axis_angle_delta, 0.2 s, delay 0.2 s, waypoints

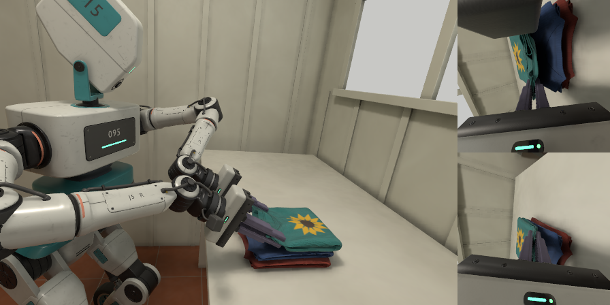R 659 -59 72, 80 40 -46, -41 -20 -89, 8. L 600 61 72, 79 40 -46, -41 -21 -89, 9. Base. Camera 668 -593 434, -26 92 -29, 95 30 9

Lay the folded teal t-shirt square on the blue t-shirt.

right position: -0.3 -0.2 -0.3; rotation: -0.11 -0.98 0.18 0.2; gripper: 0.6
left position: -0.4 -0.1 -0.3; rotation: 0.10 -0.99 -0.02 0.1; gripper: 0.9
base: -0.1 0.0 0.0
